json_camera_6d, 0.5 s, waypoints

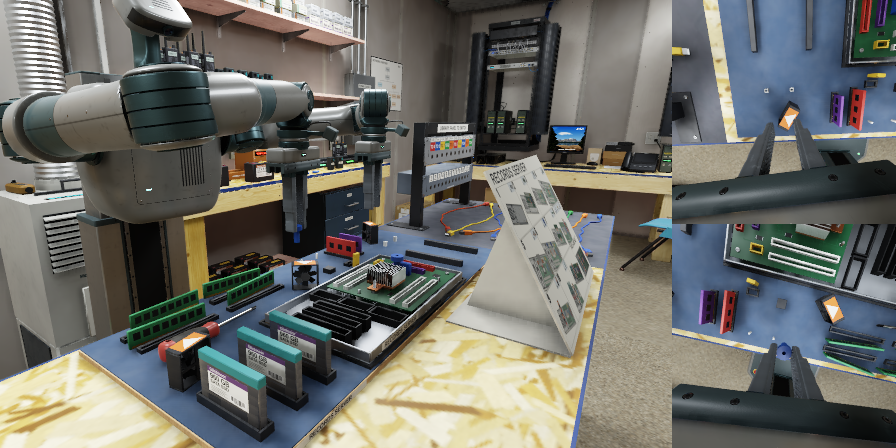R -87 2 865, 0 97 24, -51 21 -83, 23. L 98 -55 1074, 0 97 24, -50 21 -84, 32. Camera 325, 0 -97 -24
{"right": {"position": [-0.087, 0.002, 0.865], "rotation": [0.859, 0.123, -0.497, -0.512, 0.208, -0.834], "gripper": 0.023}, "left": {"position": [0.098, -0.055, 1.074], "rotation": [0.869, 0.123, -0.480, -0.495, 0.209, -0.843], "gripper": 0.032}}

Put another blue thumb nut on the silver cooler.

{"right": {"position": [0.042, 0.022, 0.729], "rotation": [1.000, -0.009, 0.024, 0.025, 0.246, -0.969], "gripper": 0.000}, "left": {"position": [0.098, -0.055, 1.073], "rotation": [0.868, 0.124, -0.480, -0.496, 0.210, -0.842], "gripper": 0.032}}
